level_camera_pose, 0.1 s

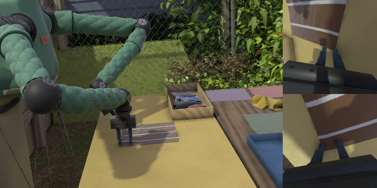R -125 665 1599, 0 100 0, 100 0 -5, 37. L -147 643 1831, 50 86 -3, -86 50 5, 20. Base. Camera 679, -2 27 96, 100 8 0
R469666650500600500600500495037 L463661708550586497414550505020 B500500500

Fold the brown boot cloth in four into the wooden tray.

R469665650500600500600500495037 L464659708547588498412547504020
